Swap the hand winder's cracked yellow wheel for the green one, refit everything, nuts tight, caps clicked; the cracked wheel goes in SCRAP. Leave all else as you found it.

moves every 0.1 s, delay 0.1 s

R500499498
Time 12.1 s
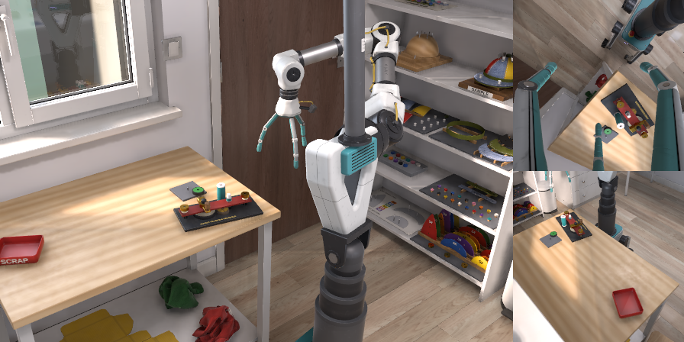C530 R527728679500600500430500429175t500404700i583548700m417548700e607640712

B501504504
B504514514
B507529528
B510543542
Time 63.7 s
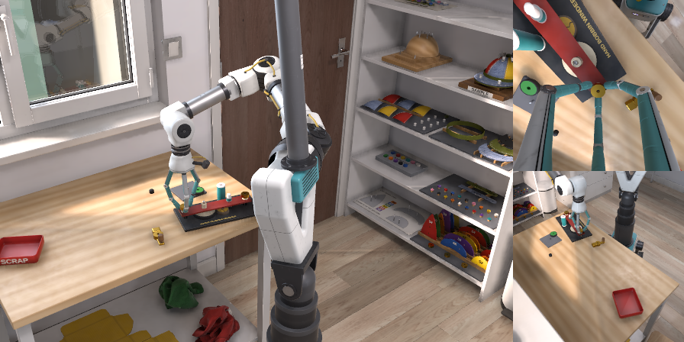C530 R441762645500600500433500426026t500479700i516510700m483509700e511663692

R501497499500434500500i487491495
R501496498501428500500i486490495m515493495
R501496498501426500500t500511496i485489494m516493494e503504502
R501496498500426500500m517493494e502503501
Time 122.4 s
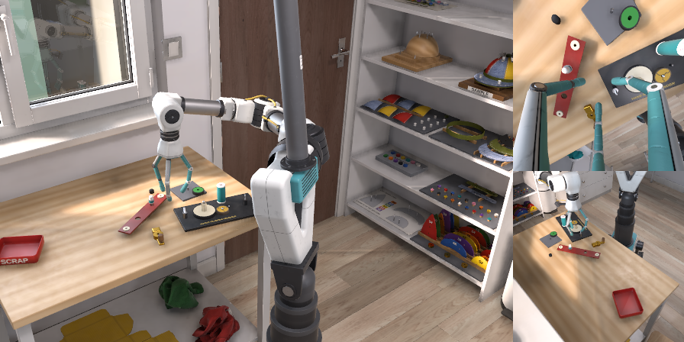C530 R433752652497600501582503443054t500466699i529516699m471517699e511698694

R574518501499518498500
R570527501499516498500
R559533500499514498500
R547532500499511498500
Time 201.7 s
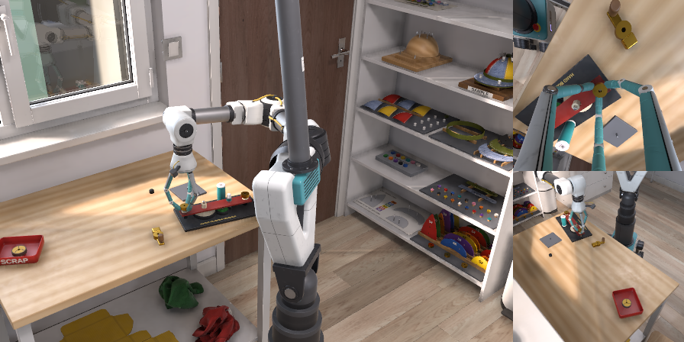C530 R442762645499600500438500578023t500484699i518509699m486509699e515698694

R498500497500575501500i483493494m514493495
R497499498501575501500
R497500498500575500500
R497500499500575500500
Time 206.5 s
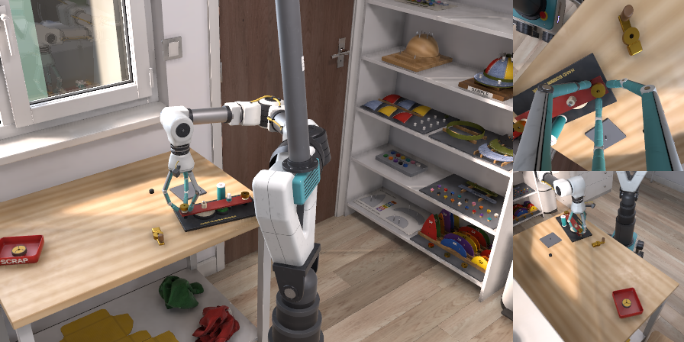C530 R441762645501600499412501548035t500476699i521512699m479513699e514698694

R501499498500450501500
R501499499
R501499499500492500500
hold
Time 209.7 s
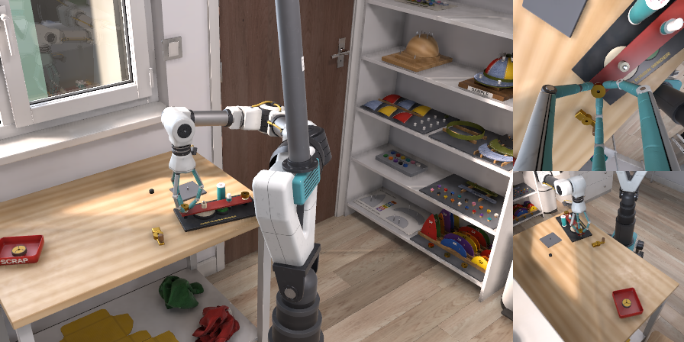C530 R441762645500600500553500415023t500482699i516507699m485511699e514703693

R499498498500574500500
R499498498500574500500i482496494
R499498498500571500500
R499498499500550500500
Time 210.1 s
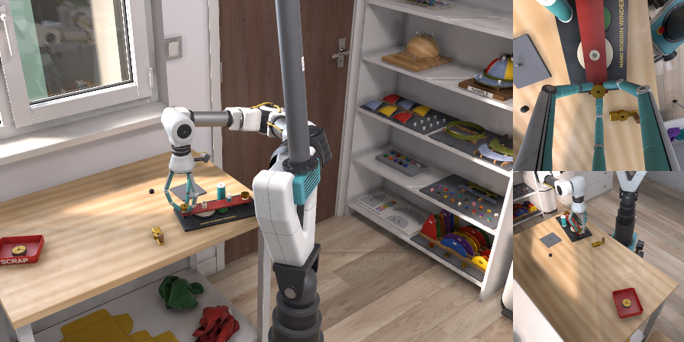C530 R441762645500600500467500406023t500482699i516507699m485511699e514704692

R499498499500526500500
hold
hold
hold
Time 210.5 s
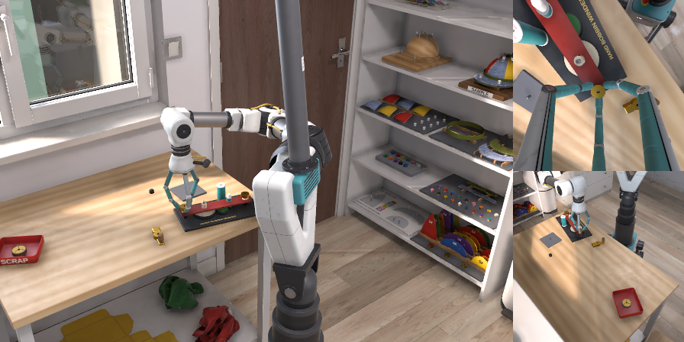C530 R441762645501600500437500422023t500482699i516508699m485511699e513706692

R499498499500497501500t500508497i487497496m511492496
R499498499500490501500t500503499i496499499m504497499
R499498499500469501500t500499500i501500500m499500500
R499498499501448500500t500499500i501501500m499501500e502494502
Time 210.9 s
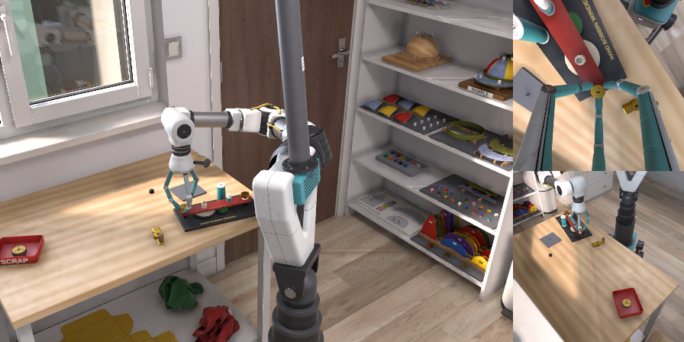C530 R441762645500600500443500418024t500481699i516508699m484510699e514706692

R499498499501432500500t500498500i502501500m499502500
R500499499500427500500t500498500i502501500m498502500
R501499499500426500500t500497500i502501500m497502500
R501499499500426500500t500499500m498501500
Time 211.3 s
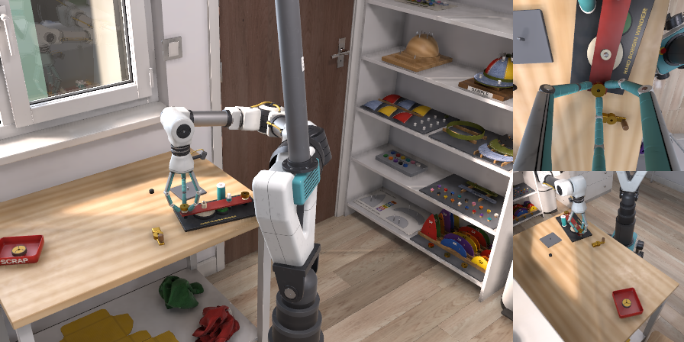C530 R441762645500600500517500402030t500479699i519510700m482512699e514704693

R501499499500425500500i502501500
R500499498500425500500t500499500m499500500
R500499499500425500500i501501500e503494502
R500499499501426501500i500501500m499499500
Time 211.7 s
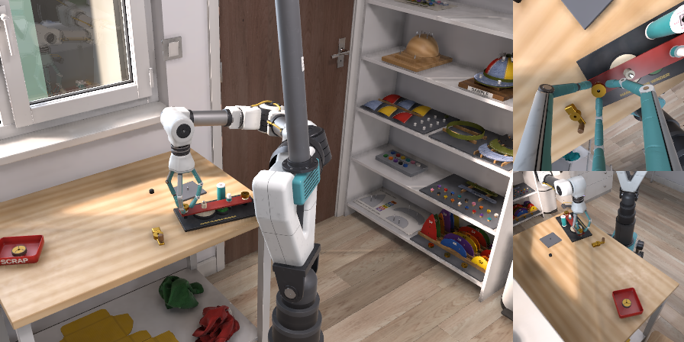C530 R441762645500600499588499452034t500477699i521511700m480513700e514703693

R501498499501426501500t500499501i500501500m499499500
R501499498500426500500
R501498499500425500500
R500499499500425500500
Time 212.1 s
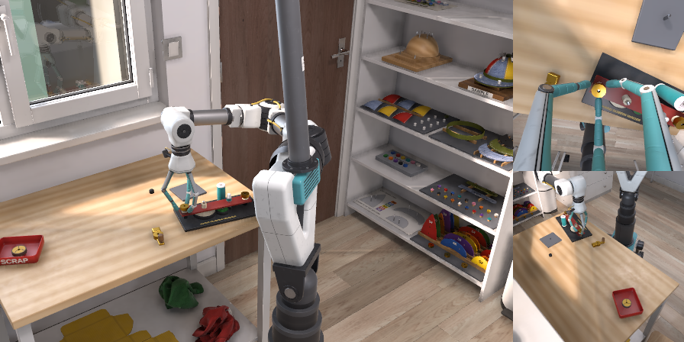C530 R441762645500600500592500539036t500476700i521512700m479512700e514701693

R501499499500426500500
R501499498500426500500
R500499499500426500500e501494501
R500498499500425500500
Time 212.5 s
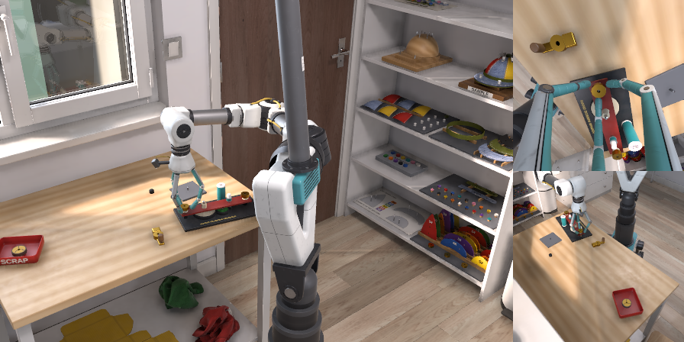C530 R441762645500600500527500596036t500476700i521512700m479512700e514700693

R500498499500425500500
R501499498500425500500
R501499498500426500500
R501499499500426500500
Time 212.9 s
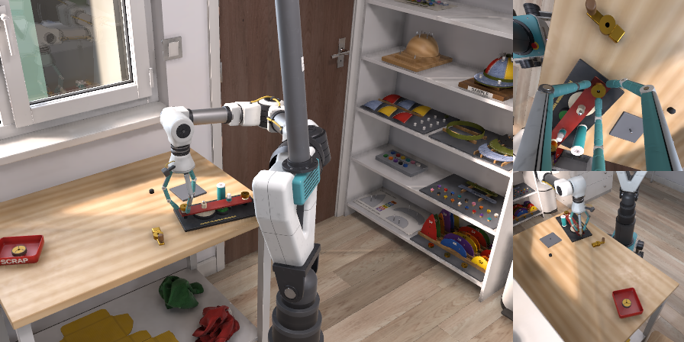C530 R441762645501600500441501581036t500476700i521512700m479512700e514699693

R500498499500426500500
R500499499500430500500
R500499499500450500500
hold
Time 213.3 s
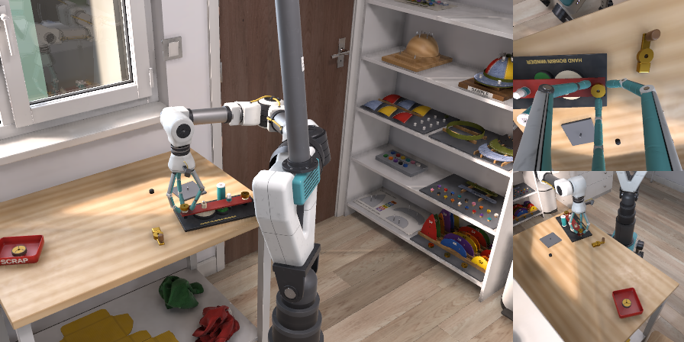C530 R441762645500600500400500508036t500476700i521512700m479512700e514698694

hold
hold
hold
Rt500504500i497499500m503499500
Rt500506500i495498500m504497500
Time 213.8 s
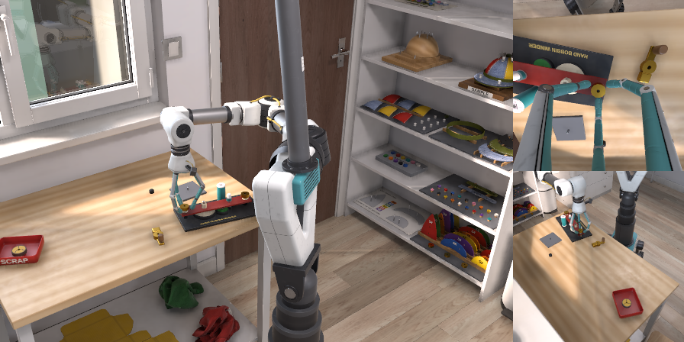C530 R441762645500600500400500494035t500476700i521512700m479512700e514698694

R501498498500501500500t500506500i495497500m504497500
R501498498500502500500t500506500i496497500m504497500
R501498499500503500500t500501500i495497500m501500500e503496501
R501499499501508500500t500505498i494496498m506497498
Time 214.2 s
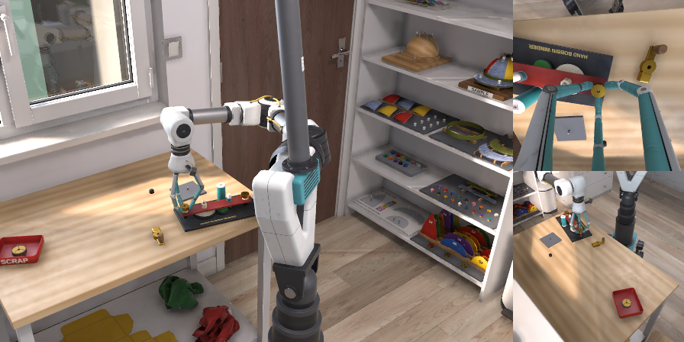C530 R441762645501600500400501496026t500481700i517510700m482510700e514698694

R500499499501528500500t500510496i489493495m512493495
R500499498500551501500t500512496i486492494m514490495
R500499499500567501500t500509497i488494496m510491496
R501498499500573501500
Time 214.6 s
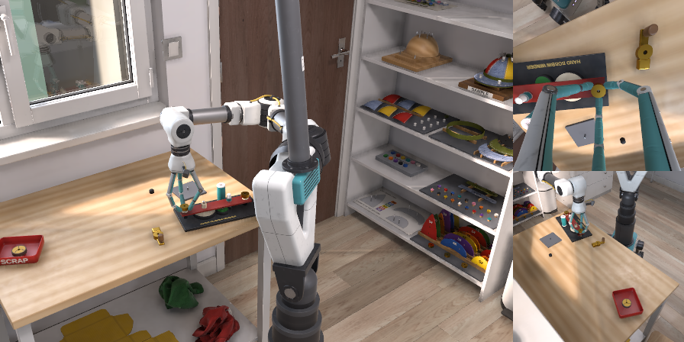C530 R441762645500600500406500534024t500482699i516509699m484510699e514698694

R500498499500574500500
R500498499500575500500i488494496m510491496
R500498499500575500500e502501501
R501498498500575500500t500510497m511491496
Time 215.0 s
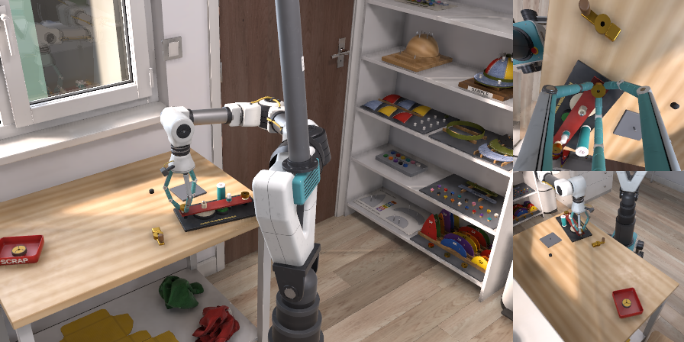C530 R441762645500600500467500595024t500482699i515509699m484510699e514699693

R501498498500574500500i487493496m512491496
R501498498500574500500t500511497i487493495
R501499498500574500500m512490495
R501499498500575500500i486493495
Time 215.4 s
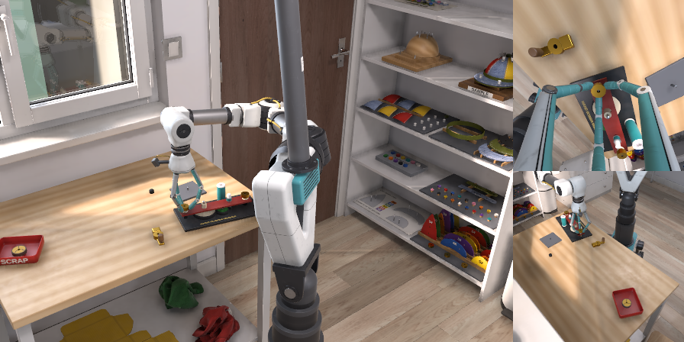C530 R441762645500600500553500585024t500482699i516509699m484510699e514700693

R501498499500575500500i486492495e503502500
R501498498500575500500t500512496i484491494m514489494
R500498498500574500500
R500499498500574500500i484492494
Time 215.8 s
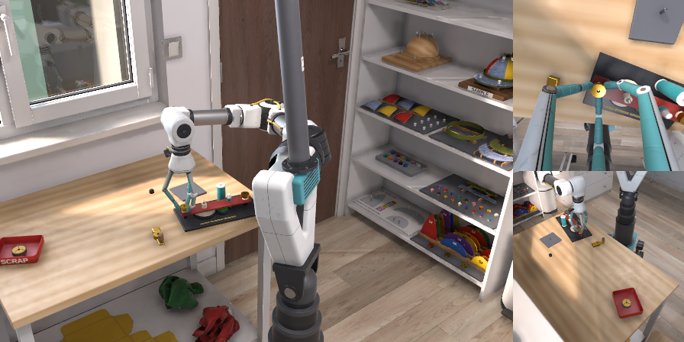C530 R441762645500600499599500510023t500482699i516509699m484510699e514701693

R500498499500574500500
R500498499500575500500
R500498498500575500500e501502500
R500498498500575500500m513488495
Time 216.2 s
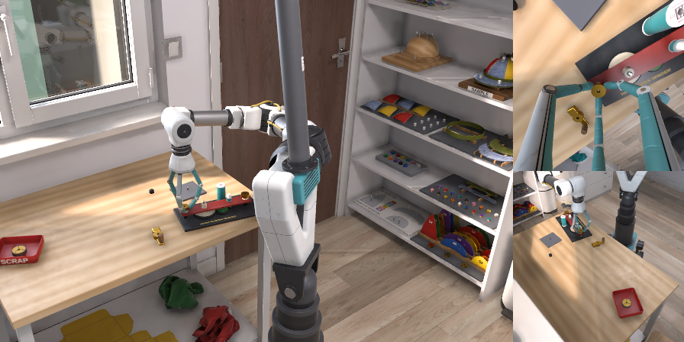C530 R441762645500600499570500429023t500482699i515510699m484510699e514703693

R500498498500575500500
R500498499500575500500
R500498499500574500500
R500498499500570500500
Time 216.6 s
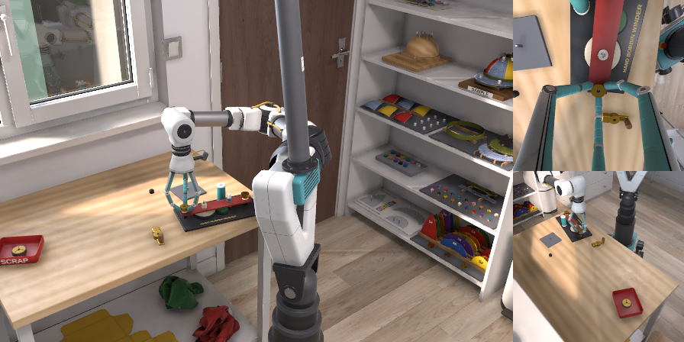C530 R441762645500600500488500401023t500482699i515509699m484509699e514704693

R500498499500550500500
hold
hold
hold
